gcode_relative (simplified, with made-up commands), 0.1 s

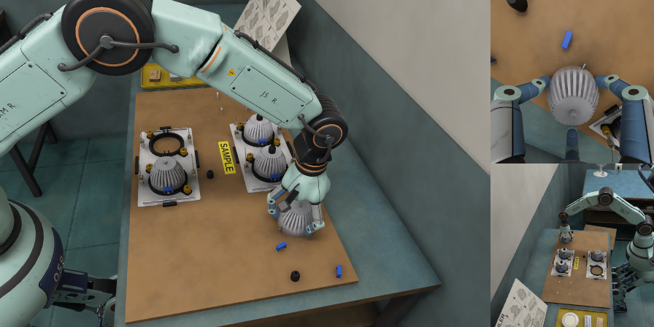R 570 -41 41, -1 0 -100, -21 98 0, 75, tips 0 -44 146, 40 23 146, -39 22 146. Base. Camera 332 -469 637, 18 70 -69, 98 -21 4

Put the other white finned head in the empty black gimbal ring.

G91 G1 X0.0 Y0.0 Z6.3 A0.0 B0.0 C0.0 S59.5
